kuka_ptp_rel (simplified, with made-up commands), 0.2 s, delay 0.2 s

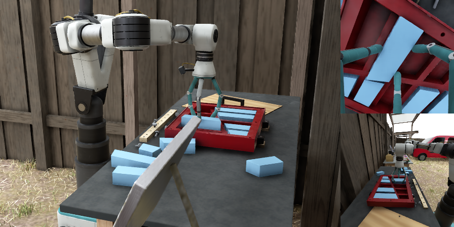R joints 104 33 -99 121 94 -87 -6, 502 -60 72, 0 -7 -100, -5 100 -7, 64, tips 0 -39 200, 33 20 199, -33 20 200. Torso joints 288. Base. Camera 883 -1421 521, -33 90 -30, 94 35 0

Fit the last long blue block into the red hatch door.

PTP_REL {A1 -0.75, A2 0.72, A3 0.11, A4 0.03, A5 -0.31, A6 0.92, A7 -0.65}
GRIP(60.7)
SET_thumb({thumb_x 0.0, thumb_y 1.4, thumb_z -0.9})
SET_index({index_x -1.9, index_y -0.9, index_z -0.1})
SET_middle({middle_x 1.6, middle_y -1.3, middle_z 0.0})
